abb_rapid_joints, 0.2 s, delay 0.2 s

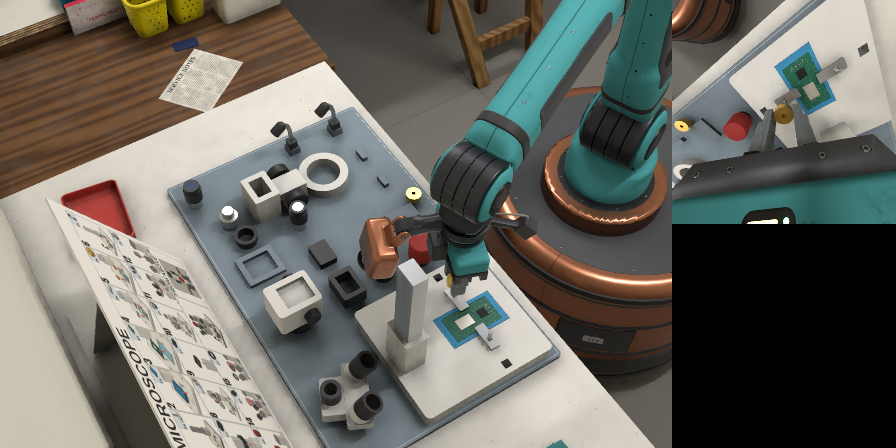R joints -20 5 104 0 71 42, 658 219 82, 0 0 -100, 36 93 0, 25. Camera 1164 743 1183, -30 -51 -80, -85 53 -2
MoveAbsJ [-20.2,5.4,104.0,-0.1,70.6,41.6], vmax, fine, tool0;
g_MoveTo 24.8;

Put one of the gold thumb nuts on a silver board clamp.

MoveAbsJ [-20.4,5.6,104.6,0.0,69.7,41.5], vmax, fine, tool0;
g_MoveTo 0.0;
